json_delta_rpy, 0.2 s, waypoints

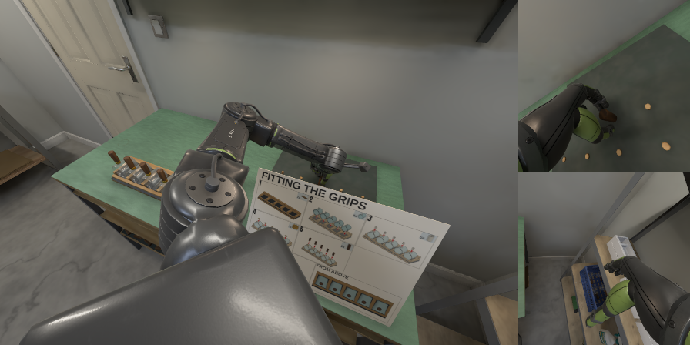R 506 -189 505, 0 0 -100, 100 0 0, 96, tips 15 -12 123, 21 106 124, 4 106 125, -13 107 122, -28 104 102. L 493 437 45, 1 0 -100, -58 -81 0, 36, tips 15 -22 124, 24 -72 125, 7 -72 125, -10 -40 66, -21 -39 59. Base. Head 66 46. Camera 56 75 615, 28 63 -72, 91 -41 0

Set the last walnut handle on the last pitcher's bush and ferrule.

{"right": {"position": {"x": 0.0, "y": -0.2, "z": 0.0}, "rotation": {"roll": 0.0, "pitch": -0.1, "yaw": 0.0}}, "left": {"position": {"x": 0.1, "y": -0.2, "z": -0.1}, "grip": 0.35, "thumb": {"thumb_x": 0.1, "thumb_y": -2.1, "thumb_z": 0.0}, "index": {"index_x": 0.0, "index_y": 2.1, "index_z": 0.0}, "middle": {"middle_x": 0.0, "middle_y": 2.5, "middle_z": 0.0}, "ring": {"ring_x": -0.1, "ring_y": 0.0, "ring_z": -0.5}, "little": {"little_x": 0.5, "little_y": -0.1, "little_z": -0.4}}, "base": {"forward": 0.1, "left": 0.0, "turn_left": 0.0}, "head": {"pan": -0.1, "tilt": 0.0}}
